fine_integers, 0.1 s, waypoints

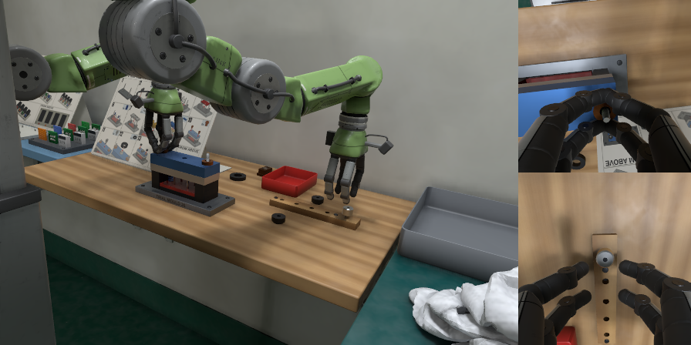R 513 -324 73, 0 1 -100, -100 0 0, 31, tips 18 -24 146, 18 24 147, -18 23 147, -18 -24 146. L 397 109 118, 2 6 -100, 13 99 6, 0, tips 19 3 146, 18 -3 145, -18 -2 146, -18 3 146. Base. Camera -312 -575 388, 82 47 -32, 51 -86 7
51256,-32355,7260,-22231,22165,95,3148,1819,-2392,14647,1842,2355,14655,-1842,2334,14661,-1842,-2371,14649,39680,10897,11805,2041,31158,927,0,1897,321,14580,1842,-280,14550,-1842,-245,14575,-1842,349,14601,0,0,0

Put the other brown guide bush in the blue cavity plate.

51164,-32394,4363,-22238,22161,103,3103,1822,-2465,14663,1842,2314,14654,-1842,2375,14664,-1842,-2466,14657,39684,10893,11796,2036,31177,701,1540,1790,1683,14633,1842,-1654,14597,-1842,-1656,14622,-1842,1651,14642,23,5,1
